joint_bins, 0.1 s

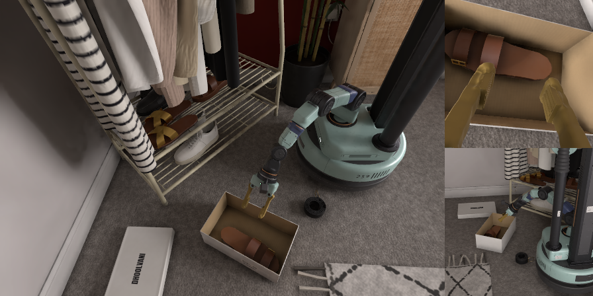R joints -41 59 72 -130 -14 116, 422 371 188, 36 55 -75, 86 -51 3, 52. Torso joints 20. Camera 437 766 988, 11 -64 -76, -99 -7 -9

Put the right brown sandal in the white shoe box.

133 120 137 130 139 132 132 128
